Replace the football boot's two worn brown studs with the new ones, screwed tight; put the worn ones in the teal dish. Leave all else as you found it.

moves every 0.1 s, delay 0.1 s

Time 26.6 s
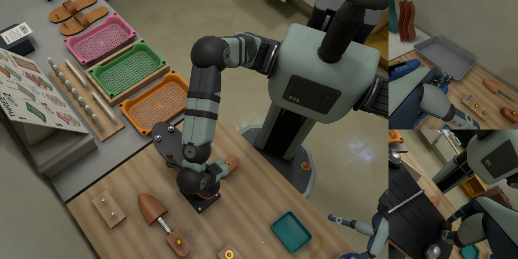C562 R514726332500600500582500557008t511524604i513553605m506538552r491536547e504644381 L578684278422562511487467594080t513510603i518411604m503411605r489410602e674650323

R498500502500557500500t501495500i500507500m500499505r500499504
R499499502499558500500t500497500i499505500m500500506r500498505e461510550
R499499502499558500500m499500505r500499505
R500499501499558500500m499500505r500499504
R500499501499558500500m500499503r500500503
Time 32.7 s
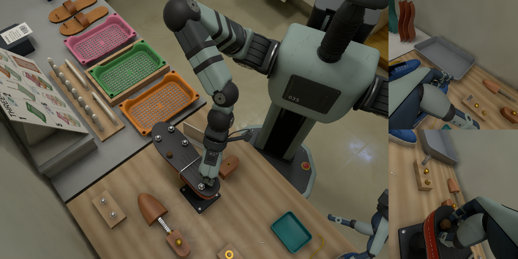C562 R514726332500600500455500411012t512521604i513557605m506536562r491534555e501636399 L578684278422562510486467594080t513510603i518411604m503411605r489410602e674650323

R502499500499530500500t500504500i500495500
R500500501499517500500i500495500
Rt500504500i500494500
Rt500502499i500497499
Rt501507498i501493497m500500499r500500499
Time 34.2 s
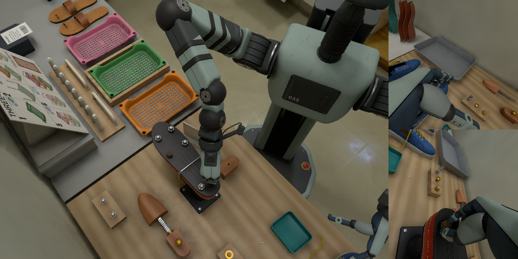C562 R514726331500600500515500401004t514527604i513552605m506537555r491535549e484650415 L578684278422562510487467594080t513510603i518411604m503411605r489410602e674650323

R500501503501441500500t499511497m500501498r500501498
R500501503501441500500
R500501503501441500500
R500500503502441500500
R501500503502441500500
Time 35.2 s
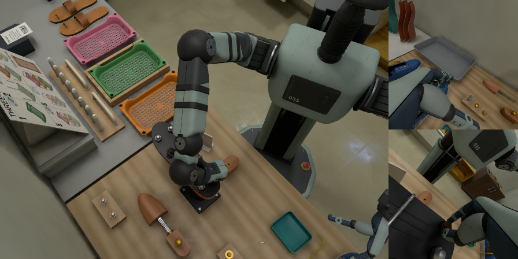C562 R514726332501600499581500558005t512527604i513551605m506537553r491536547e508644378 L578684278422562510487467594080t513510603i518411604m503411605r489410602e674650323

R500500502501486501500t500503499i501497499
R499500502500494500500t500501500i500501500
R499500501500499500500t500501500i500502500
R500500502500504500500t499500500
R500500502500511501500t500499500i500501500
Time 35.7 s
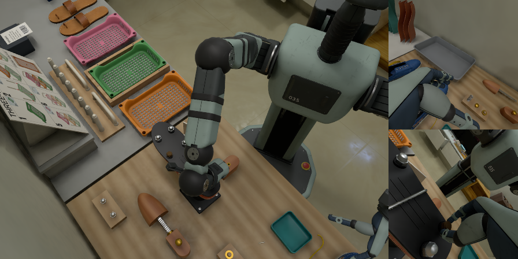C562 R514726332500600500570500571007t513525605i513553605m506537553r491536547e512644376 L578684278422562510487467594080t513510603i518411604m503411605r489410602e674650323

R500500502500520500500t500497500i500503500
R499500502500536500500t500494499i499506500m500500502r500499503
R498500502500550500500t500494500m500500505r500498505e457507538
R498499502499557500500t501497500r500498505
R499499502499558499500m500500505r500499505
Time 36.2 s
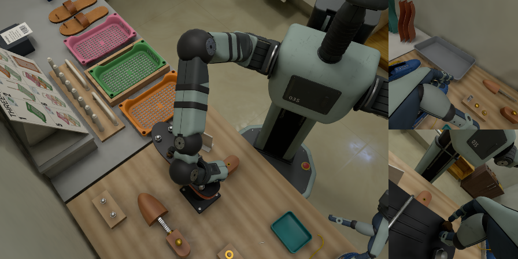C562 R514726332499600500598500520016t512519604i512558605m506537556r491534551e495646391 L578684278422562511487467594080t513510603i518411604m503411605r489410602e674650323

R500499502499558500500m499501503
R500499501499558500500m499500502
R500499500499558500500m500500502r500500501e483508539
R500499500499558500500r500500501
R499499500499558500500m500500502
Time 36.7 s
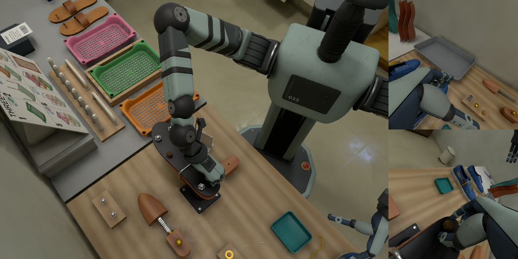C562 R514726332500600500567500426016t513519604i512559605m505537560r491534555e485649414 L578684279422562510487467594080t513510603i518411604m503411605r489410602e674650323

R500499500499557500500
R500499500499555501500e518481485
R501498500499553501500t499501500i500499500m500499501e522482471
R501498500498551500500t500504500i501495500
R501498499498550500500t500505500
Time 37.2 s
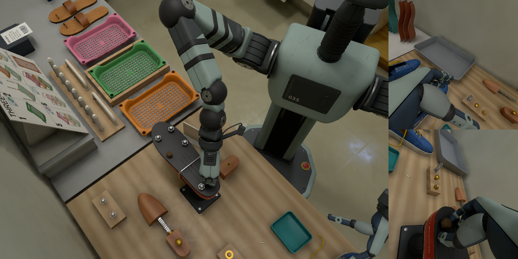C562 R514726332500600501475501403015t513520604i512559605m505537562r491534555e495639406 L578684278422562510487467594080t513510603i518411604m503411605r489410602e674650323

R501499499499544500500i500495500
R502499500499533500500t500504500i500495500e536489467
R501499501499520500500t500504500i500495500
Rt500504500i501495500
Rt500502499i500497499
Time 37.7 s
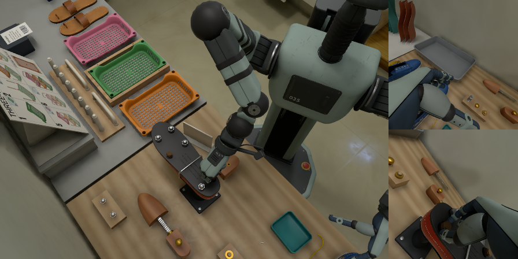C562 R514726332500600500425500433006t513525605i513552606m505536562r491534555e511633392 L579684278422562510487467594080t513510603i518411604m503411605r489410602e674650323

Rt500507498i501493498m500500499r500500499
R500500501500500500500t501513496i502488496m500500497r500500497
R500500501500496500500t501514495i502487495
R500500502500488500500t501515495i502486495m500500497
R499500502500476500500m500500497r500500498
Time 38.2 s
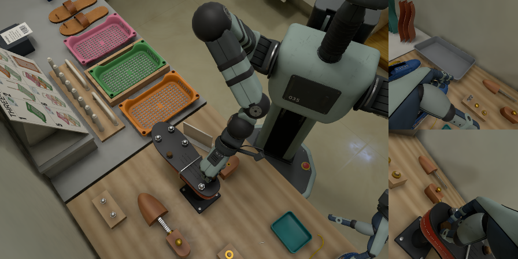C562 R514726332500600500428500431004t513526604i513550605m505536559r491534553e508633393 L579684278422562510487467594080t513510603i518411604m503411605r489410602e674650323

R499500502501462500500t501514496r500500498
R499501502501453500500m500500497r500500498
R498501502501450500500r500500498
R499501503501449500500e459539535
R499502503501446500500m500500498r500501498
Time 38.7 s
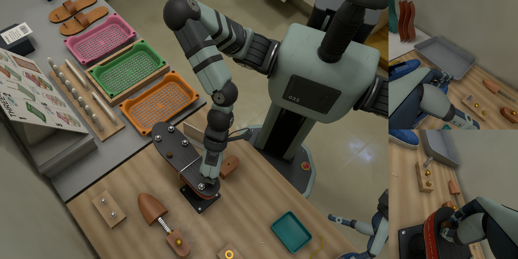C562 R514726331500600500493500400004t515527604i513551606m505536556r491534550e487646413 L578684278422562510487467594080t513510603i518411604m503411605r489410602e674650323

R500502502501443499500
R500501502502442499500t499511496m500501498r500501498
R500501502502441500500
R501501503501441500500
R501501503501441500500
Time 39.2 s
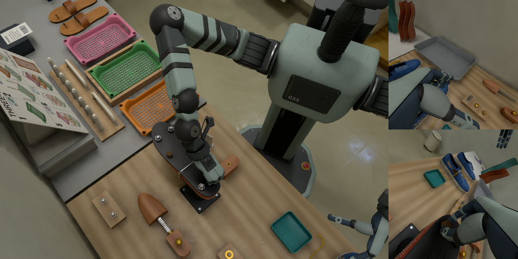C562 R514725331499600499581500441004t514528604i513552606m506537553r491535547e484651408 L578684278422562510486467594080t513510603i518411604m503411605r489410602e674650323

R501501503501441500500t499511496i503484494r500501499
R501500502502442500500
R501500502502442500500
R501500502501443501500
R501500502501455501500
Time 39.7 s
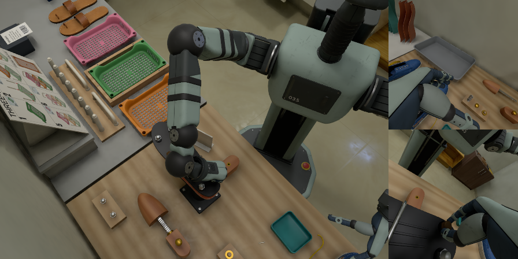C562 R514726332500600499592500540005t512527604i513551605m506537553r491536546e504644382 L578684278422562510486467594080t513510603i518411604m503411605r489410602e674650323

R500500502501470501500t501510497i502488496
R499500502501484500500t500504499i500496499
R499500502500493500500t500501500i500501500
Rt499500500i500501500
R500500501500503500500i500501500
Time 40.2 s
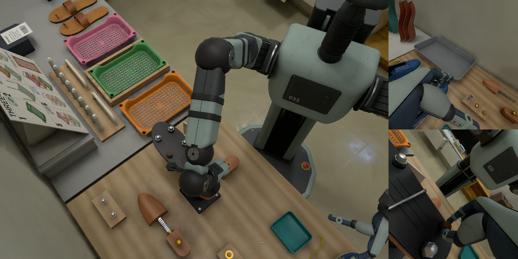C562 R514726332500600500570500572006t512525604i513552605m506537553r491536546e512643375 L578684278422562510487467594080t513510603i518411604m503411605r489410602e674650323

R500500501500509500500t500499500i500501500
R500500502500517500500t500497500i500503500
R499500502500533500500t501494500i500507500m500500502r500499502
R499500502500548500500m500500505r500499504
R498499502499556500500i499504500m500499506r500499504
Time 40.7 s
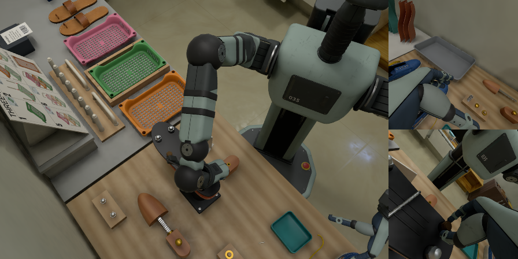C562 R514726332500600500590500543013t512521604i513557605m505537554r491535547e500645385 L579684278422562511487467593080t513510603i518411604m503411605r489410602e674650323

R498499502499558500500t500499500i499501500m500499506r500499505
R499499502499559500500m500500504r500499505
R500499502499558500500
R500499501499558500500m500500502
R500500500499558500500r500500501
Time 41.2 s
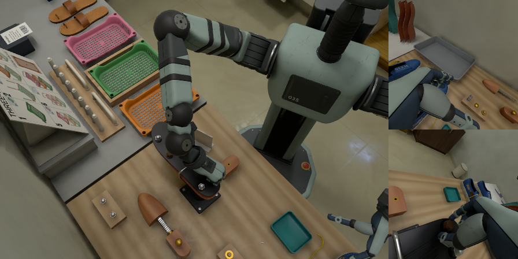C562 R514726332500600500583500445016t513519604i512560605m506537561r491534554e484650411 L578684279422562510487467594080t513510603i518411604m503411605r489410602e674650323

R500499500499558500500
R500499500499558500500
R500498500499556500500e518478487
R501498499498553500500i500499500e524477473
R501498499498551500500t500503500i500495500
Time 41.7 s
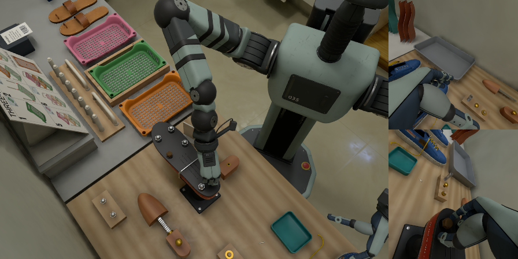C562 R514726332500600501496501400016t513519604i512560605m506536562r491534555e490643411 L578684279422562510487467594080t513510603i518411604m503411605r489410602e674650323

R501499500499550500500t500505500i500494500
R502498500499546500500i500494500e551475454
R502498500499535500500t500504500i501494500
R501499501499523500500t500504500i501494500
hold
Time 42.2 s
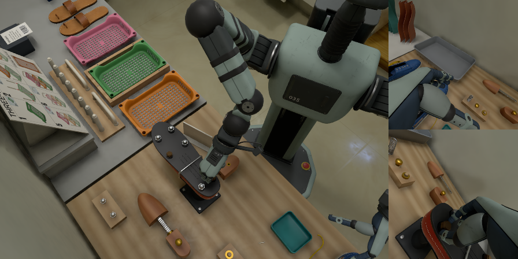C562 R514726332500600500432500427008t513524604i513553606m506536562r491534555e508633394 L579684278422562510487467594080t513510603i518411604m503411605r489410602e674650323

Rt500500499
Rt501505498i501492497m500500499
R500500501500500500500t501511497i502487495m500500497r500500498
R500500501500497500500t501514496i502484494
R500500502500490500500m500500497r500500497
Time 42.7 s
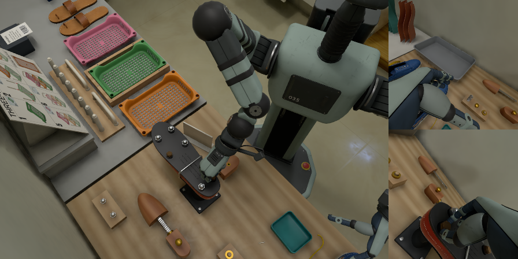C562 R514726332500600500425500434005t513525604i513550606m506536561r491534555e511632392 L578684278422562510487467594080t513510603i518411604m503411605r489410602e674650323

R500500502500479500500i503486495m500500497
R499501502501465500500r500500498
R499501502501454500500m500500497r500500498
R499501503501450500500e447537544
R499502503501449500500i501485494m500500497r500500498
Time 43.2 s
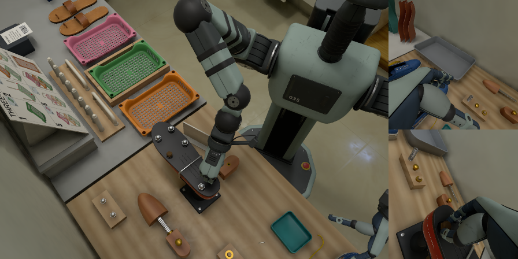C562 R514726331500600500471500404004t513526604i515551606m506537556r491534551e491642409 L578684278422562510487467594080t513510603i518411604m503411605r489410602e674650323

R499502503501447500500
R500502503501444500500t501511497m500500498r500501498
R500502503502442500500
R500501503502441500500
R500502503502441499500t500510497m500501499r500501499
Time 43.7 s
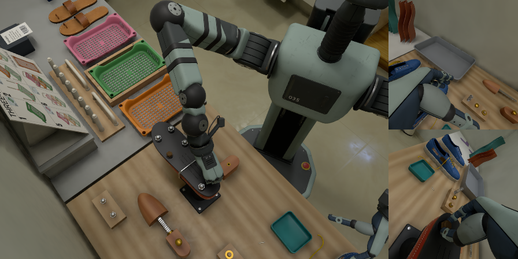C562 R514725331499600499555500416004t514527604i513552606m506537554r491535548e483652415 L578684278422562510487467594080t513510603i518411604m503411605r489410602e674650323

R500501503502441499500
R500501503501441500500
R501501502501442500500
R501501502501442501500
R501501502501442501500
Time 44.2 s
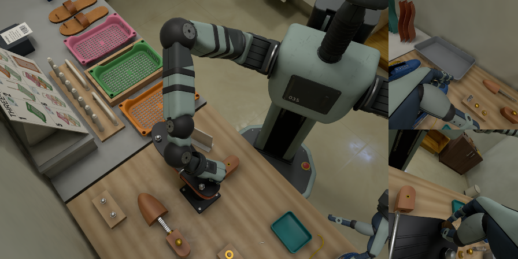C562 R514725331500600499599500516005t513527604i513551606m506538553r491536548e497646388 L578684278422562510486467594080t513510603i518411604m503411605r489410602e674650323

R501500502501452501500
R500500502502467501500t502510497i502486495r500501499
R499501502501481501500t500505498i500494498
R499501502501491500500t499501500i500501500r500499500
R499500502500498500500t499500500r500499501
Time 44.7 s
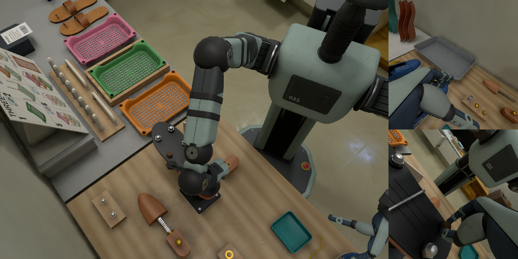C562 R514726332500600500571500571005t513526604i513550605m506538553r491536547e512643376 L579684278422562510487467594080t513510603i518411604m503411605r489410602e674650323

R499501501500502501500t499500500i500501500
R500500501500508501500t500500499i500501500
R500500501500515500500t500498500i500502500
R500500502500530500500t500494500i500507500m500500501r500500501
R499500502500546500500t500494501m500499505r500499504
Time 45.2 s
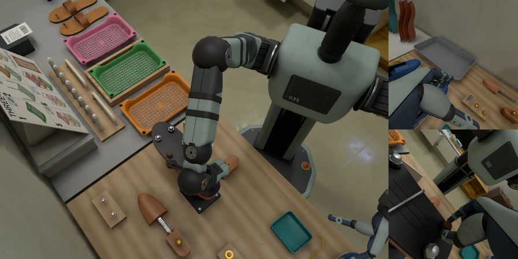C562 R514726332500600500579500561009t513524604i513554606m506538553r491535548e506644380 L579684278422562510487467594080t513510603i518411604m503411605r489410602e674650323

R498499502499555500500t500496501m500500505r500498505e454508546
R498499503499558499500t500499500m500500505r500499505
R499499502499558499500m500500505r500500504
R500499501499558500500i499500500
R500499500499558500500m499500503
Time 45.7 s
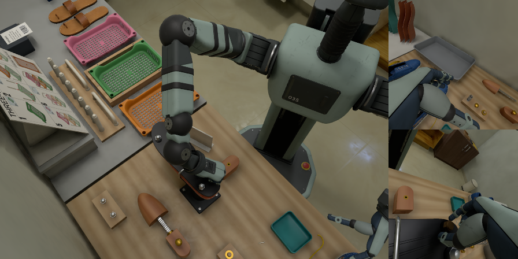C562 R514726332500600500594500467016t512519604i513560606m506537560r491534554e487648405 L578684279422562510487467594080t513510603i518411604m503411605r489410602e674650323

R500499500499558500500e489506534
R500499501499558500500
R500499501499558501500
R500499500499556501500e516480490
R500499499499553500500e518482475
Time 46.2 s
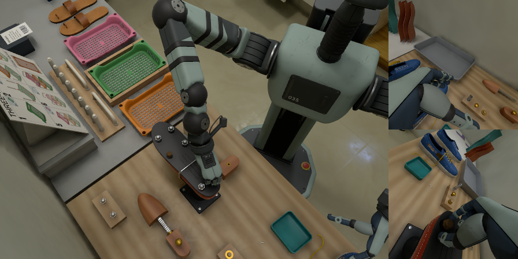C562 R514726332500600500519500402016t512519604i512560606m505537562r491534555e488645414 L578684279422562510487467594080t513510603i518411604m503411605r489410602e674650323

R501498499498551500500t500502500i500495499e527479463
R501498500498551500500t500504500i500493499
R502498500499548500500i500494500
R502498500499538500500t500504500i500496500
R501499500499525500500t500504500i500496500
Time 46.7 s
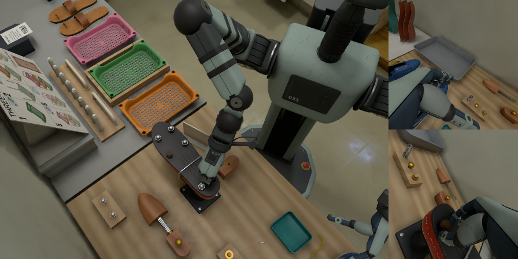C562 R514726332500600500437500423010t513523604i513554605m505537562r491534555e507633394 L578684278422562510487467594080t513510603i518411604m503411605r489410602e674650323

R500500502499513499500i501495500
R499500502t500501500i501495500
Rt500502499i500497499
Rt501508498i501492497m500500499r500500499
R500500501500498501500t501514496i502488495m500500497r500500498
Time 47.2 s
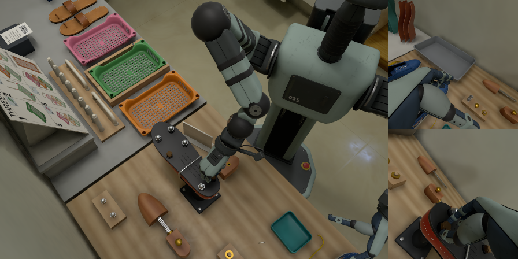C562 R514726332500600500425500434007t513525604i513551606m505537562r491534555e510633392 L578684278422562510487467594080t513510603i518411604m503411605r489410602e674650323

R500500502500491501500i502488495
R500500502501481500500t501514496i502487496r500500498
R499501502501467499500m500500497r500500498e458517530
R499501502501456500500i502487495r500500498
R498501503501451500500i502486495r500500498
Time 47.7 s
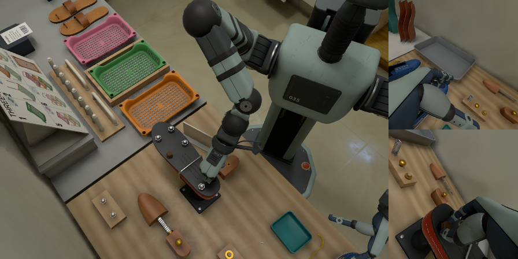C562 R514726332500600500452500412005t513527604i513551605m505537558r491534552e496638403 L579684278422562510487467594080t513510603i518411604m503411605r489410602e674650323

R499501502501449500500m500500498r500500498
R499502502501447500500
R500502502501444500500t499511496m500500498r500501498
R500502503501442499500e488520498
R500501503501442499500m500500498r500501498
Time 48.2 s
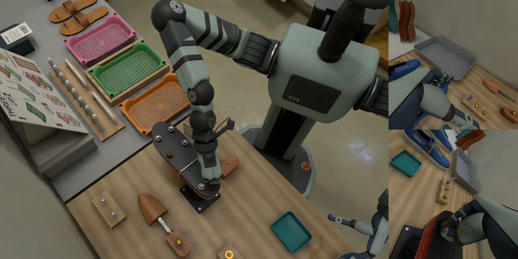C562 R514725331499600500543500410004t514528604i513552606m505537555r491535549e482653415 L578684278422562510487467594080t513510603i518411604m503411605r489410602e674650323

R500501503501441500500
R500501502501441500500
R501501502502441500500t500510497m500501498r500501499
R501501502502442500500
R501501502501442501500
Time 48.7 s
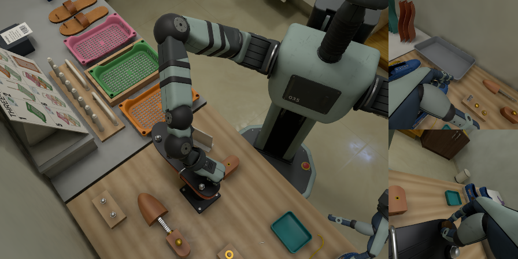C562 R514725331500600499600500492005t513527604i513552606m505538553r491536547e491648394 L578684278422562510486467594080t513510603i518411604m503411605r489410602e674650323

R501501502501442501500
R501500502501449501500
R501500502501464501500
R500500502501479501500t500506499i501493498
R499501502501489501500t500501500i500501500
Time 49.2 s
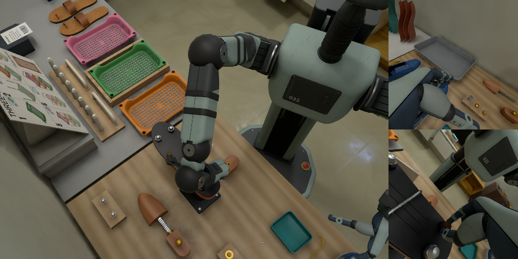C562 R515725332500600499573500568005t513526604i513550605m505538552r491536547e511643376 L579684278422562510487467594080t513510603i518411604m503411605r489410602e674650323

Rt499500500
R500501501500501500500i500501500
R500500501500507500500t500500499i500501500
R500500502500514500500t500499500i500501500
R500500502500526500500t500495500i500506500m500500501
